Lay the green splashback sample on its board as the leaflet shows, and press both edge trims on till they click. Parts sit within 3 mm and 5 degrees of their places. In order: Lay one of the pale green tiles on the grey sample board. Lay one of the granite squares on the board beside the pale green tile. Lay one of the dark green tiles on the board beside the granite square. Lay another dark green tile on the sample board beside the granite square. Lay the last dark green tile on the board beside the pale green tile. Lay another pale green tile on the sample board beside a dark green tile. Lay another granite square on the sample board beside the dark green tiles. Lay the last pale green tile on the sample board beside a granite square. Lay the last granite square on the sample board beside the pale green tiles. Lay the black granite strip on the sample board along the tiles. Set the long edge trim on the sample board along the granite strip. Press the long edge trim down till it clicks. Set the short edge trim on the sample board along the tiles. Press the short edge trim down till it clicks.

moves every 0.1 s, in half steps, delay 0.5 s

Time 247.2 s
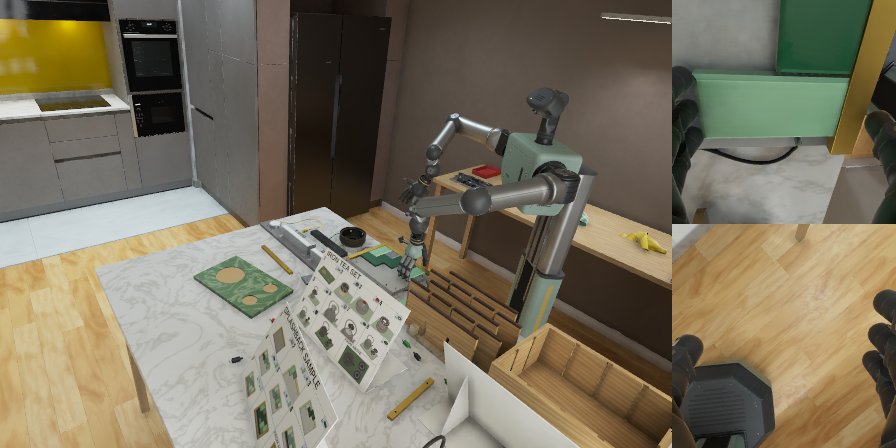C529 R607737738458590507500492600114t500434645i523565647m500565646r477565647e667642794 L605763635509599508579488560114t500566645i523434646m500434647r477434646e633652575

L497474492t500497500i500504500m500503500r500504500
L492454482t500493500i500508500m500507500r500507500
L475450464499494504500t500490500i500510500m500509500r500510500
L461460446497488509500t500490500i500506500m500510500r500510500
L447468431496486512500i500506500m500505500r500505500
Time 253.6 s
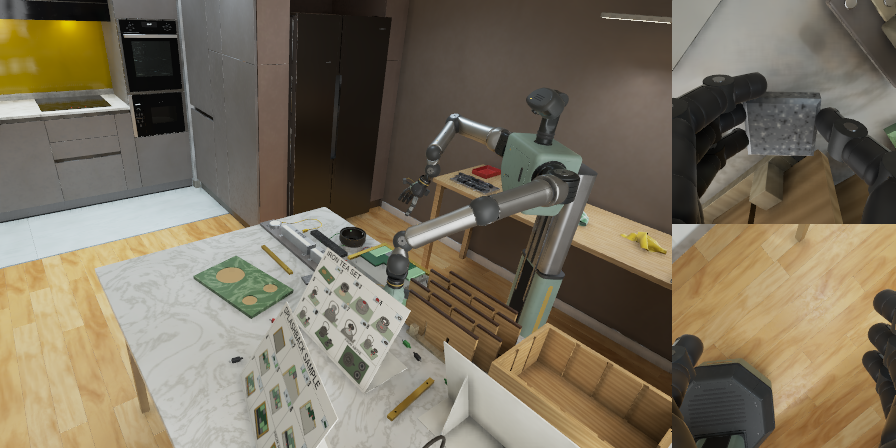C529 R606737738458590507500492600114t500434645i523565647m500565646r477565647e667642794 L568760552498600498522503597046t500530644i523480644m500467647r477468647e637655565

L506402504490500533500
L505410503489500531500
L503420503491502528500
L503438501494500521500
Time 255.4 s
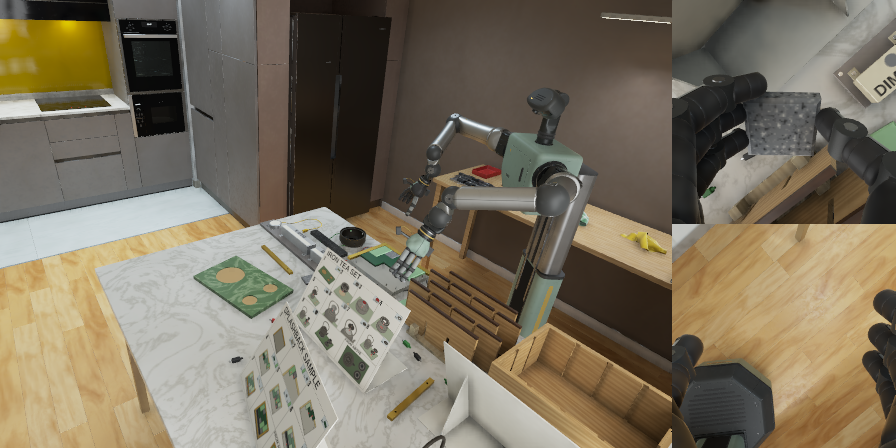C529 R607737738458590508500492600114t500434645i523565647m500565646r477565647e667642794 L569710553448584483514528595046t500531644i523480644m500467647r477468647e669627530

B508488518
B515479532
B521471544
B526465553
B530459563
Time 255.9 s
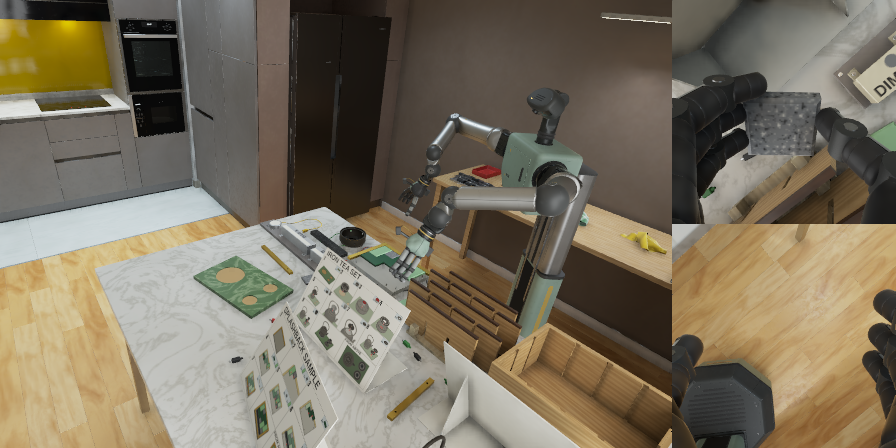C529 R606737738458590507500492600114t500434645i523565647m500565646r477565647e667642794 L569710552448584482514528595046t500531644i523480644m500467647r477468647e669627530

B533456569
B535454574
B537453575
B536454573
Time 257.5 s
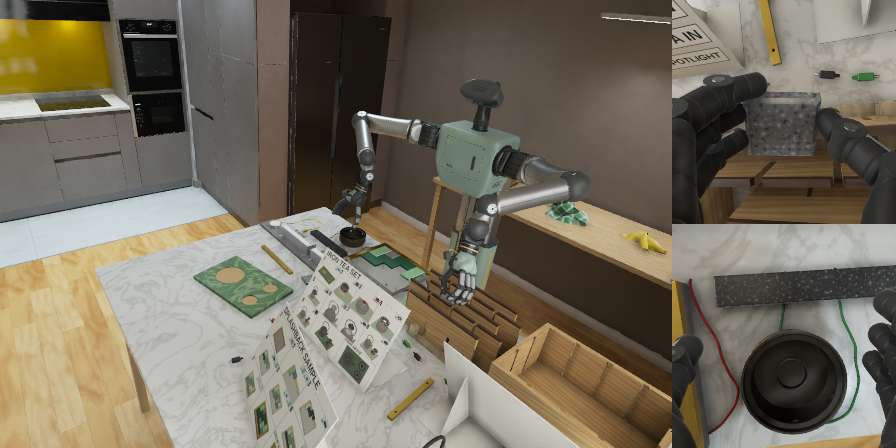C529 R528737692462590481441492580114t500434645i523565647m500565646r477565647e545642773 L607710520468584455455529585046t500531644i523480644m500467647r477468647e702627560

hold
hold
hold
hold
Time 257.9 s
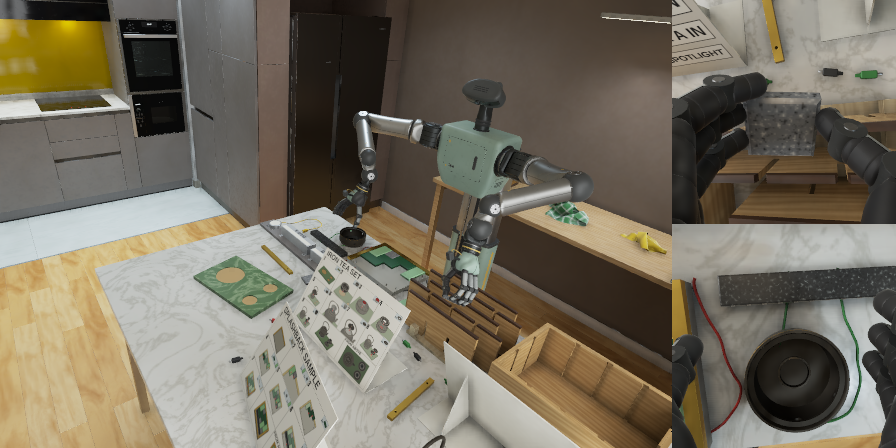C529 R529736692461590481441491580114t500434645i523565647m500565646r477565647e545642773 L608709520468584455455528585046t500531644i523480644m500467647r477468647e702627561

L482498517503500501500
L456498532508498504500
L436500547510498505500
L425500559511498507500
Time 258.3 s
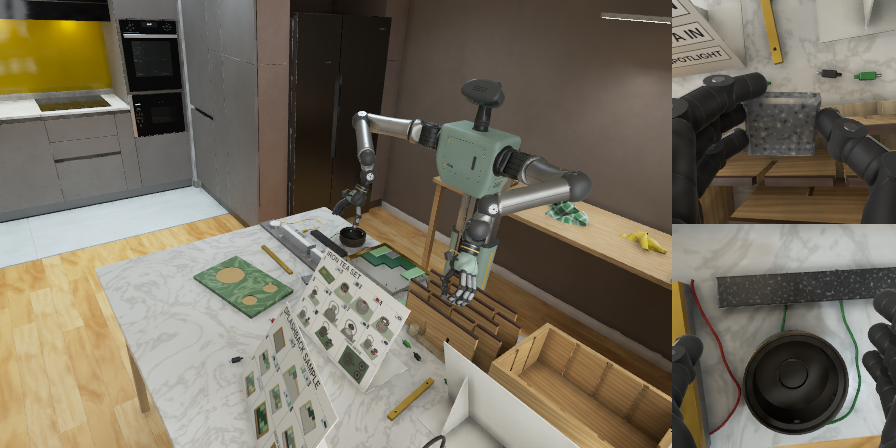C529 R529737692462590481441492580114t500434645i523565647m500565646r477565647e545642773 L607710520468584455455528585046t500531644i523480644m500467647r477468647e701627561

L427506571511498507500
L436510579511498507500
L446514584513498506500
L451516586513498506500e446504510
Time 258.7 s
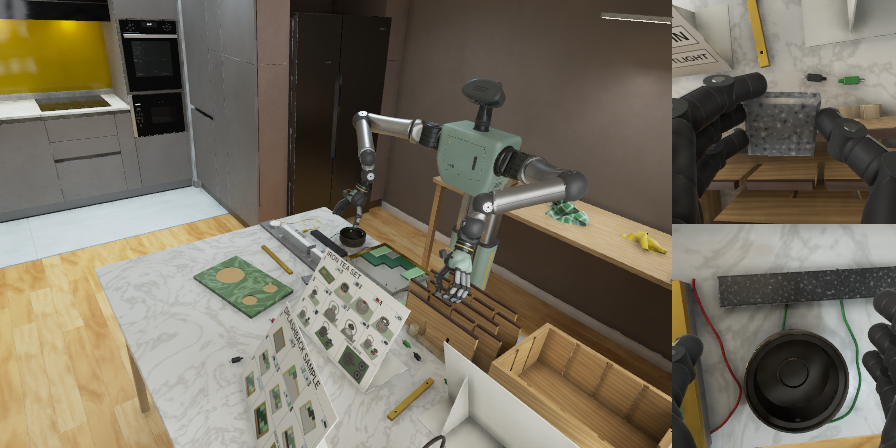C529 R529736692461590481441492580114t500434645i523565647m500565646r477565647e545642773 L601710524467585458454524585046t500531644i523480644m500467647r477468647e697626561

L454520587511498507500e447502512
L456522589511498507500e447510512
L459522592511498507500
L462524593511498507500
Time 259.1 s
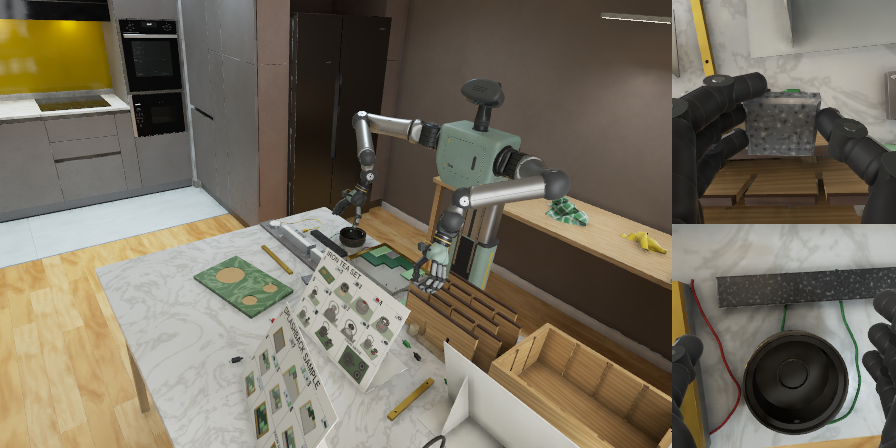C529 R529737692462590481441492580114t500434645i523565647m500565646r477565647e545642773 L585712540464586465452515586046t500531644i523480644m500467647r477468647e684627562

L464524592511498507500
L468528593511498507500
L472528592510498505500
L474530593512498504500
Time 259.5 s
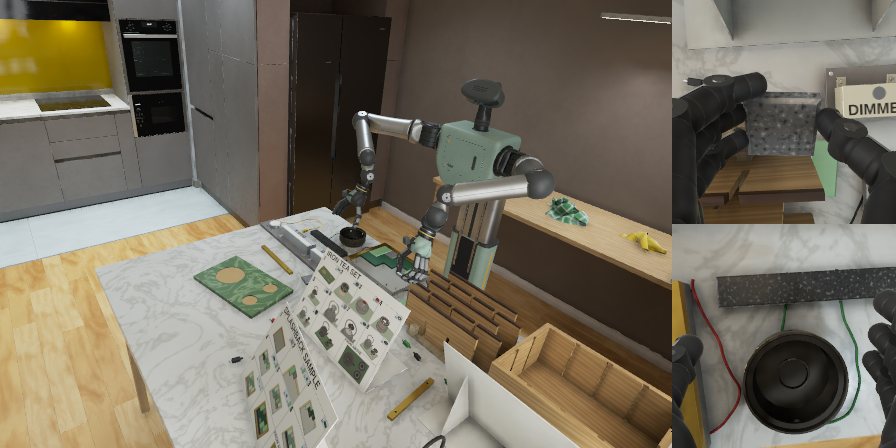C529 R529737692461590481441492580114t500434645i523565647m500565646r477565647e545642773 L575717560460587472450505586046t500531644i523480644m500467647r477468647e674628564

L480532596513498506500
L487534593512498504500
L498538594511498502500e457526523
L505540589513498502500
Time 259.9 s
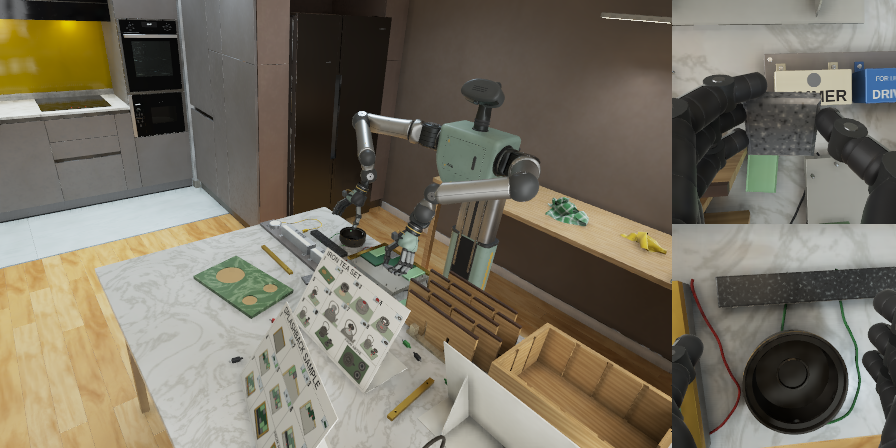C529 R529737692462590481441492580114t500434645i523565647m500565646r477565647e545642773 L567723580457587479448495586046t500531644i523480644m500467647r477468647e663632567

L509544588514500497500
L509544582512500492500
L508540567509500484500
L505538551507502477500
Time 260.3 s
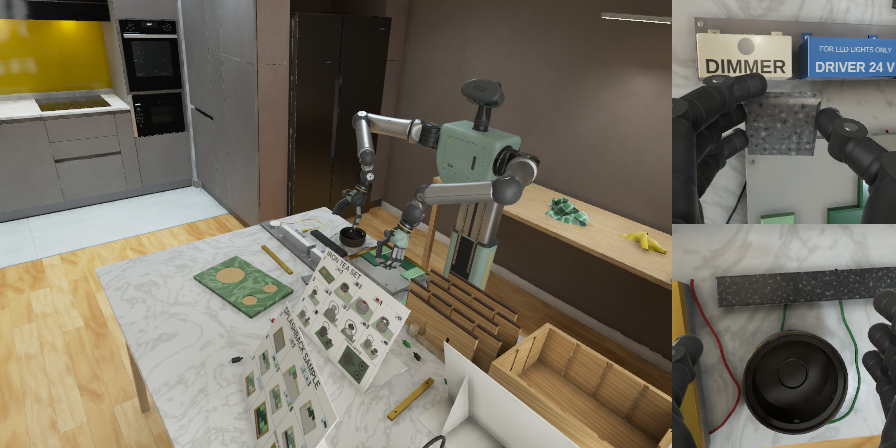C529 R529737692462590481441492580114t500434645i523565647m500565646r477565647e545642773 L562731601454588486447486584046t500531644i523480644m500467647r477468647e653638571

L500530532504502473500
L501524521504502473500
L501520515502502474500
L502520512502504474500
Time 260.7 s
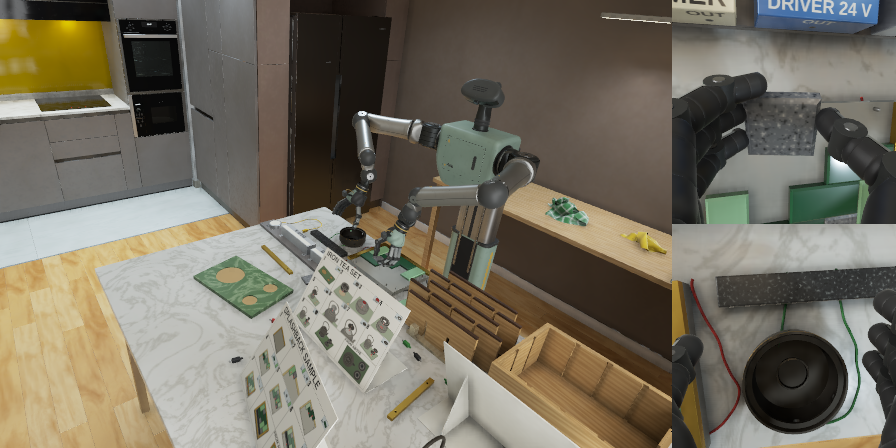C529 R529737692461590481441492580114t500434645i523565647m500565646r477565647e545642773 L564741620459591494446481582046t500531644i523480644m500467647r477468647e645645576

L502520512502504474500
L501520515502502476500
L500514513502502480500
L501508508500502487500
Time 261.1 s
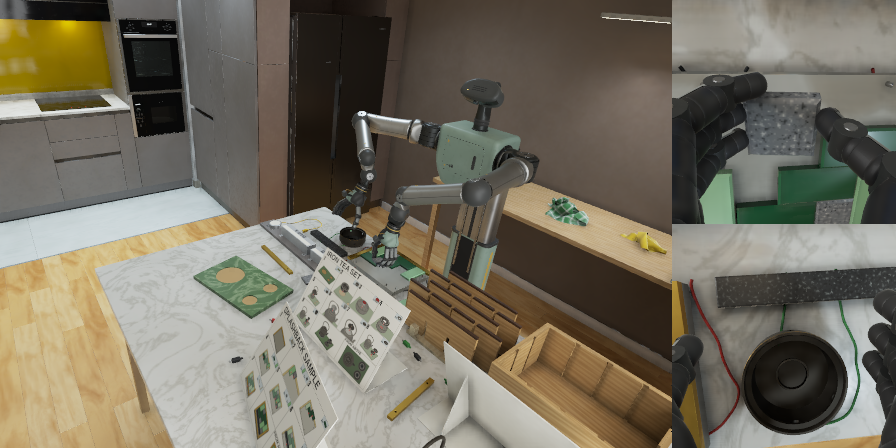C529 R529737692462590481441492580114t500434645i523565647m500565646r477565647e545642773 L564748627477597497444489582046t500531644i523480644m500467647r477468647e635648585

L503504503500500494500
hold
hold
hold
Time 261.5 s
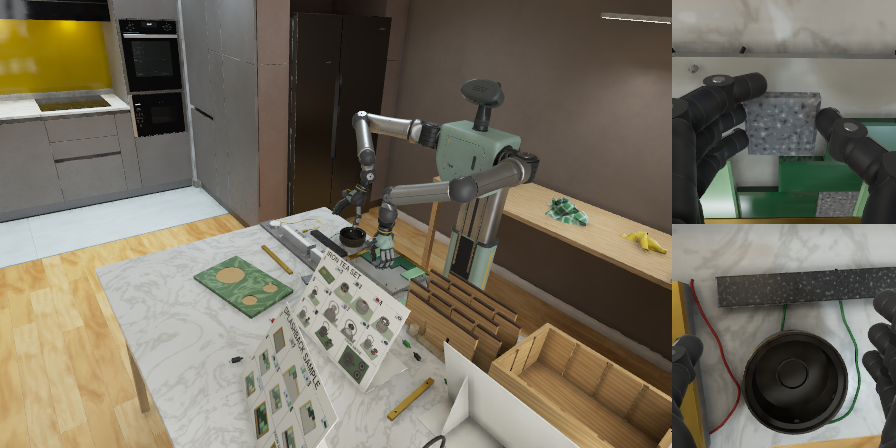C529 R529737692462590481441492580114t500434645i523565647m500565646r477565647e545642773 L564754630496600499445498583046t500531644i523480644m500467647r477468647e626650596

hold
hold
hold
L503496497
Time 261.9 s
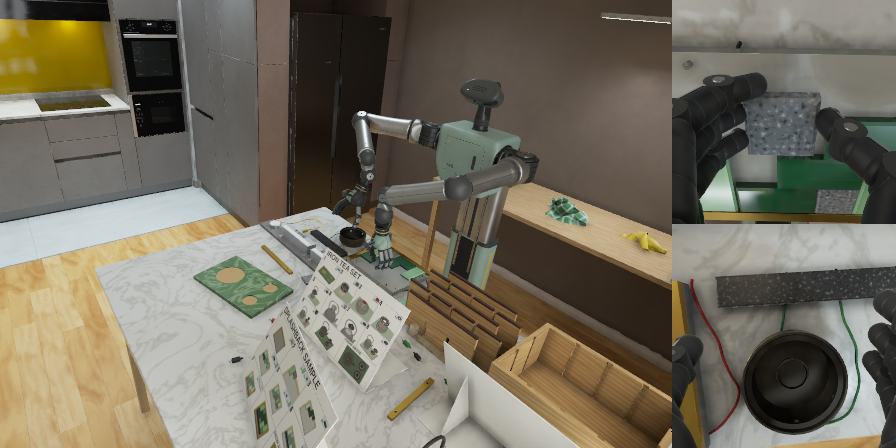C529 R529737692462590481441492580114t500434645i523565647m500565646r477565647e545642773 L564755631500600499445501584046t500531644i523480644m500467647r477468647e623651601

hold
L504498499
hold
hold
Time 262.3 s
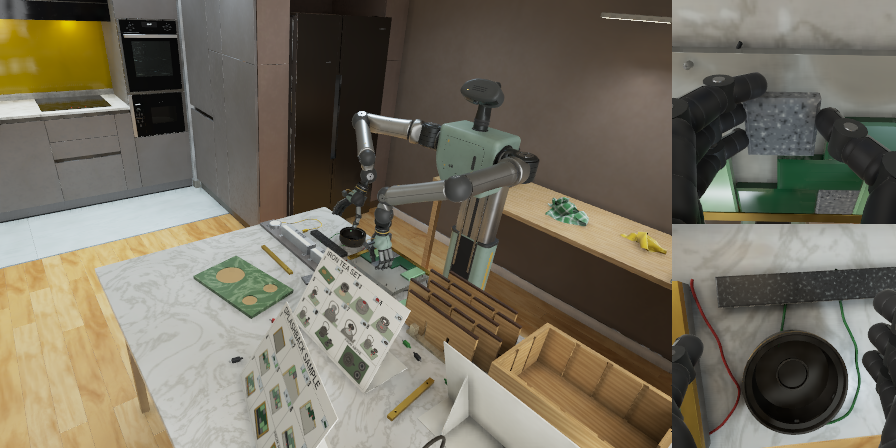C529 R529737692462590481441492580114t500434645i523565647m500565646r477565647e545642773 L563755631500600499445501583046t500531644i523480644m500467647r477468647e623651601

L520504508
L535512518499498498500
L543520521
L541522520498500501500
L528524514
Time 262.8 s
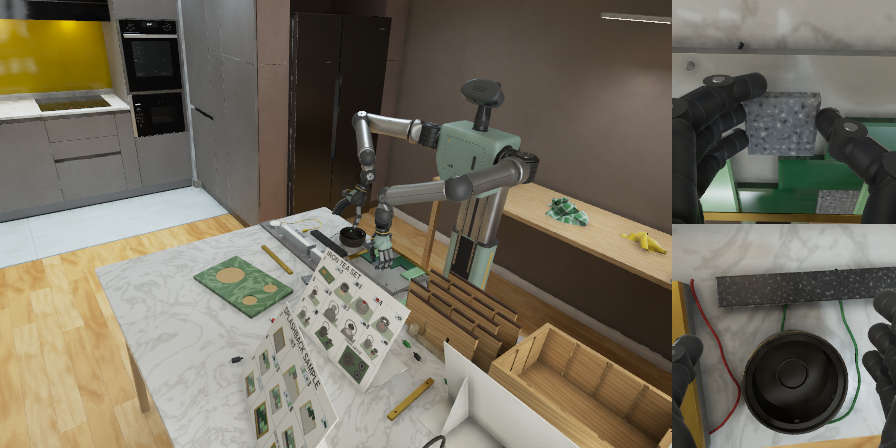C529 R529737692462590481441492580114t500434645i523565647m500565646r477565647e545642773 L563755630500600499445501583046t500531644i523480644m500467647r477468647e623651600

L515526508
L510524505
L508518504
L509512503
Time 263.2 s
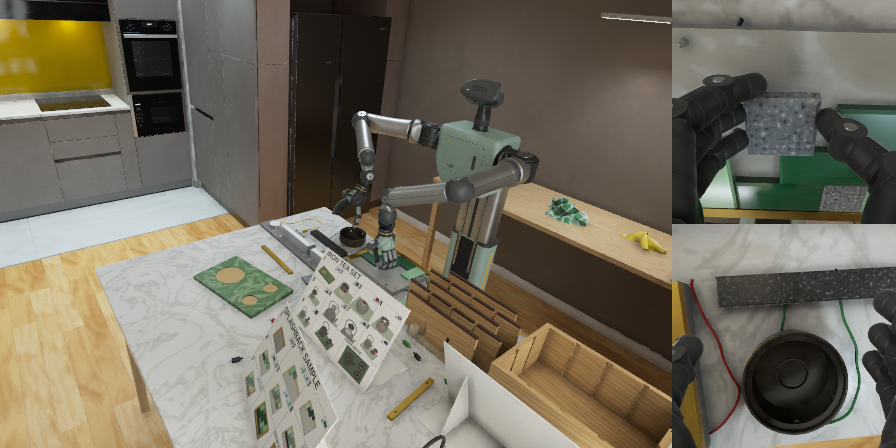C529 R529737692462590481441492580114t500434645i523565647m500565646r477565647e545642773 L569757633501600499444502583046t500531644i523480644m500467647r477468647e625653599

L509506503
L507502502
hold
hold
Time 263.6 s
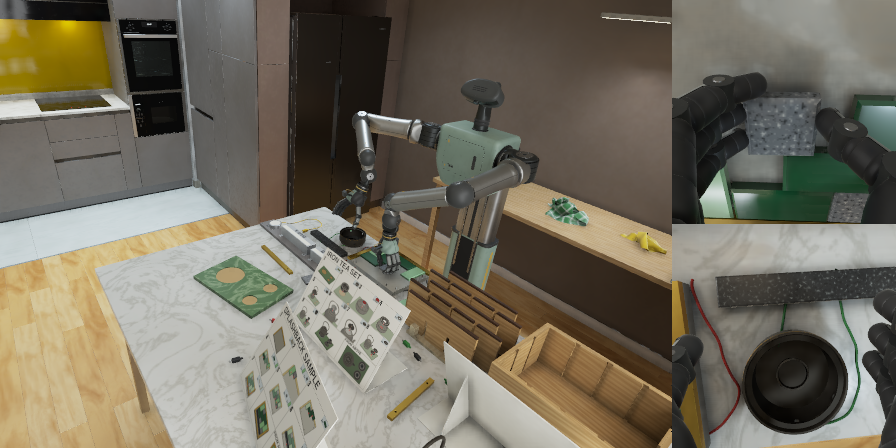C529 R529737692462590481441492580114t500434645i523565647m500565646r477565647e545642773 L573763636501600498444502583046t500531644i523480644m500467647r477468647e626657598

Lt500487497m500511498r500511498
Lt500496499m500504499r500504499
Lt500501500m500499500r500499500
Li500499500
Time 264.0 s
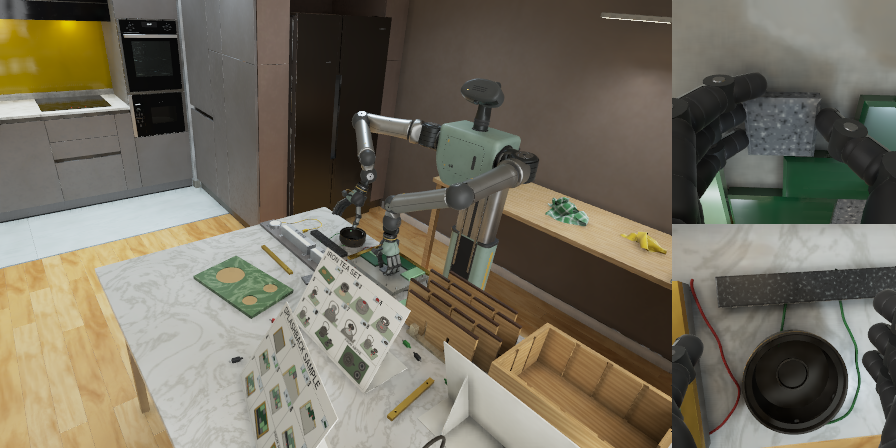C529 R529737692462590481441492580114t500434645i523565647m500565646r477565647e545642773 L574765636500600498444502583046t500531644i523480644m500467647r477468647e626658598

Lt500501500i500498500m500499500
Lt500501500r500499500
Lt500503500i500496500m500497500r500497500
Lt500508500i500490501m500494500r500493500
Lt500510501i500485502m500494500
Lt500511501i500487502m500497500r500497500
Lt500509501m500500499
Lt500508501m500502500r500501500
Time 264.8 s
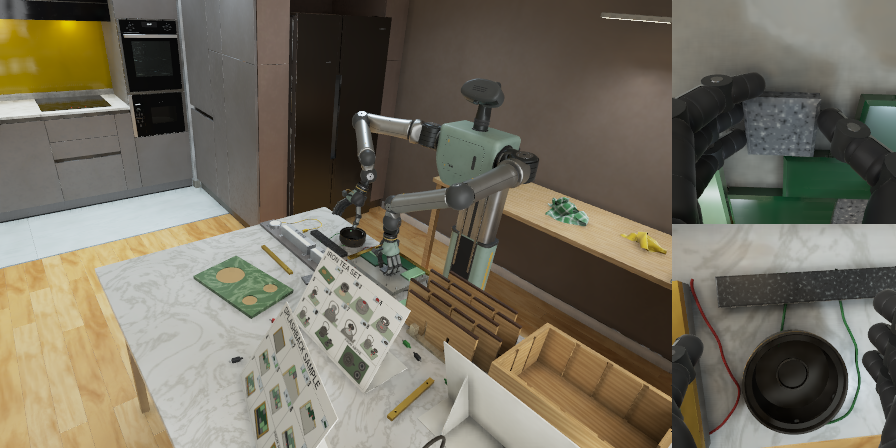C529 R529737692462590481441492580114t500434645i523565647m500565646r477565647e545642773 L574765636501600498444502583050t500532644i523479644m500465647r477466647e626658598

Lt500506500i500498500
Lt500504500m500501500
L503498501
L502494499508498506500t500502500
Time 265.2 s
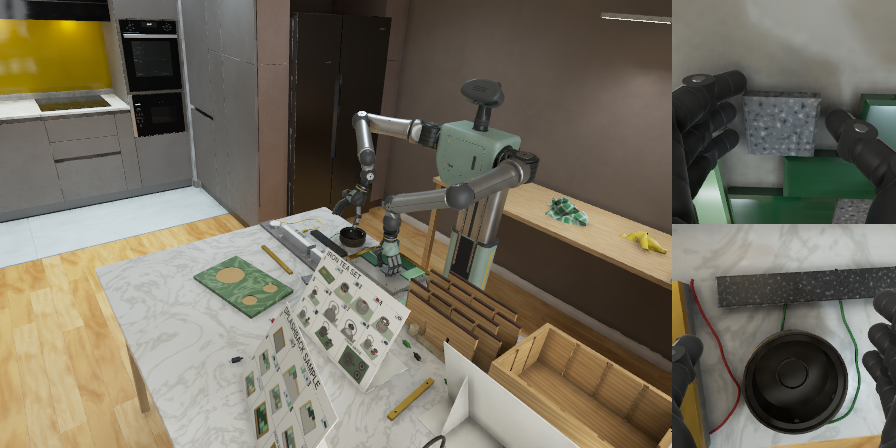C529 R529737692462590481441492580114t500434645i523565647m500565646r477565647e545642773 L574765636501600498444502583062t500539645i523465646m500459647r477460647e626658598

L503492497517494513500
L503490495522494514500
L503490495520494514500t500498500
L499492504514496510500t500496500
L495496516508498506500
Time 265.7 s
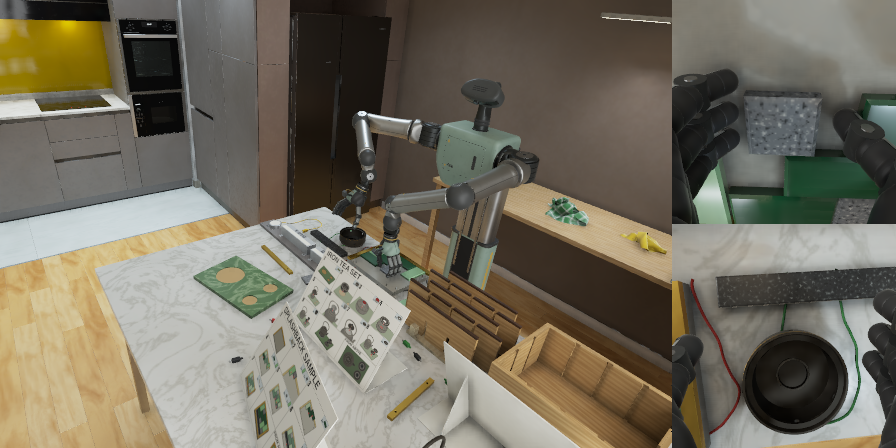C529 R529737692462590481441492580114t500434645i523565647m500565646r477565647e545642773 L574765636500600498444502583064t500543645i523462647m500461647r477461647e626658598

L490498527
L489498529
L492498526
L494498519
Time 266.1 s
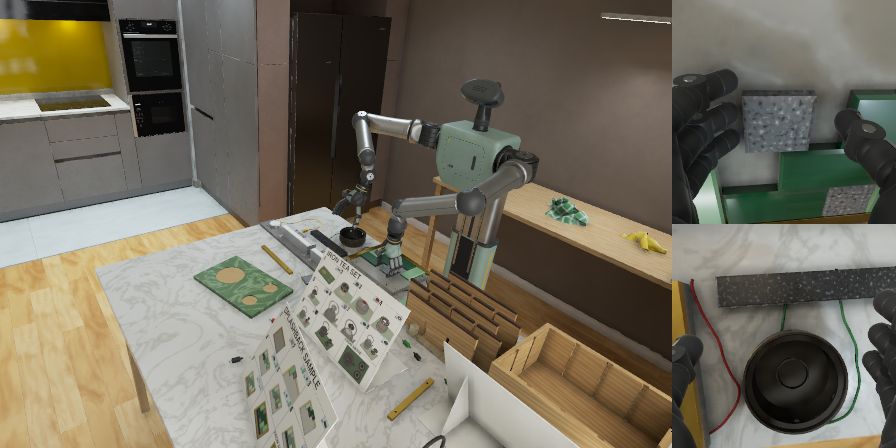C529 R529737692462590481441492580114t500434645i523565647m500565646r477565647e545642773 L574763636491599512442485580065t500544645i523462647m500461647r477461647e634659588

L499498509
hold
L505498496
L508498491
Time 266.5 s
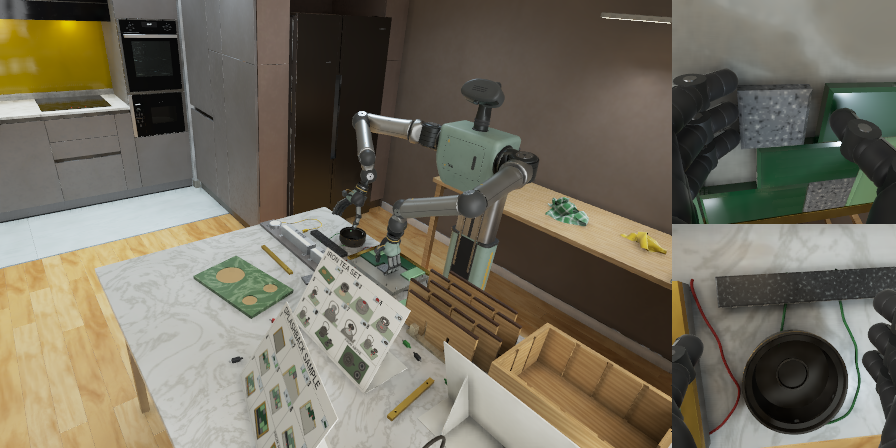C529 R529737692462590481441492580114t500434645i523565647m500565646r477565647e545642773 L571763641488598515441481579062t500541645i523462647m500461647r477461647e634660589

hold
L505498496
hold
hold
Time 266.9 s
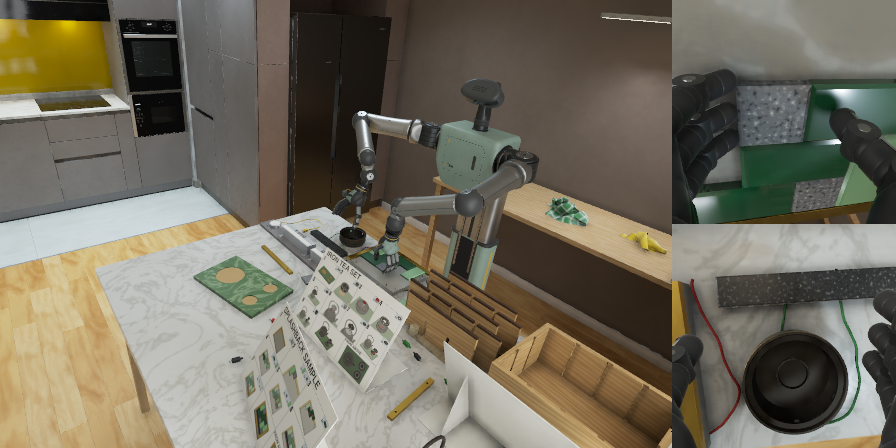C529 R529737692462590481441492580114t500434645i523565647m500565646r477565647e545642773 L570763643488598515441481579063t500541645i523461647m500461647r477461647e632661591

Rt500502500i500498500m500498500r500499500 L508474493
R505498496t500505500i500495500m500494500r500495500 L513446487499500503500
R516498478497500499500t500508500i500492500m500491500r500492500 L516426484495498510500
R530496456495498497500t500510500i500490500m500490500r500490500 L521412480491496516500
